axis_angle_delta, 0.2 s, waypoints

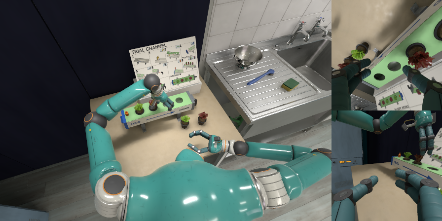R 290 -69 155, 28 96 -6, 95 -27 13, 34, tips 0 -26 145, 12 25 146, -12 25 147. L 495 59 204, 21 -20 -96, 59 81 -4, 63, tips 0 41 146, 12 -39 147, -12 -40 147. Base. Camera -73 67 933, 59 -2 -81, -6 -100 -2

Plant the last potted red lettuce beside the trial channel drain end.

right position: 0.0 0.1 0.0; rotation: 0.37 -0.49 -0.79 0.4; gripper: 3.3; thumb: 0.0 0.0 -0.1; index: 0.0 -0.1 0.0; middle: 0.0 0.0 0.0
left position: -0.8 -4.7 -1.5; rotation: -0.41 -0.05 -0.91 0.7; gripper: 6.3; thumb: 0.0 0.1 0.0; index: 0.0 0.0 0.0
base: 0.0 0.0 0.0
